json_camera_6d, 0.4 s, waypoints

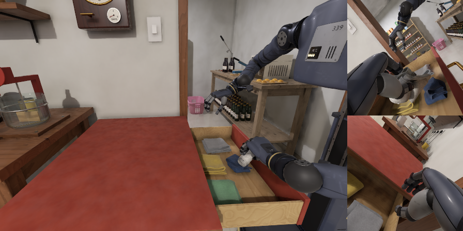R 210 -25 848, -32 91 28, -93 -25 -26, 39, tips 15 20 124, 21 74 125, 4 74 125, -13 75 122, -27 77 109. L 295 144 596, -6 48 88, 11 87 -47, 6, tips 19 -35 125, 20 -57 127, 4 -55 126, -12 -49 121, -28 -50 110. Base. Camera 1161, -3 -94 -35
{"right": {"position": [0.210, -0.025, 0.848], "rotation": [0.163, 0.346, -0.924, -0.935, -0.246, -0.257], "gripper": 0.039, "thumb": [0.015, 0.020, 0.124], "index": [0.021, 0.074, 0.125], "middle": [0.004, 0.074, 0.125], "ring": [-0.013, 0.075, 0.122], "little": [-0.027, 0.077, 0.109]}, "left": {"position": [0.295, 0.144, 0.596], "rotation": [0.992, -0.066, 0.107, 0.109, 0.875, -0.472], "gripper": 0.006, "thumb": [0.019, -0.035, 0.125], "index": [0.020, -0.057, 0.127], "middle": [0.004, -0.055, 0.126], "ring": [-0.012, -0.049, 0.121], "little": [-0.028, -0.050, 0.110]}, "base": [0.000, 0.000, 0.000]}

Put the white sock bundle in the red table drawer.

{"right": {"position": [0.210, -0.025, 0.848], "rotation": [0.163, 0.346, -0.924, -0.935, -0.246, -0.257], "gripper": 0.040, "thumb": [0.015, 0.019, 0.124], "index": [0.021, 0.074, 0.125], "middle": [0.004, 0.074, 0.125], "ring": [-0.013, 0.074, 0.122], "little": [-0.027, 0.077, 0.109]}, "left": {"position": [0.301, 0.176, 0.618], "rotation": [1.000, -0.030, 0.009, 0.030, 0.864, -0.503], "gripper": 0.000, "thumb": [0.017, -0.059, 0.116], "index": [0.020, -0.041, 0.121], "middle": [0.005, -0.049, 0.123], "ring": [-0.012, -0.047, 0.120], "little": [-0.028, -0.051, 0.110]}, "base": [0.000, 0.000, 0.000]}
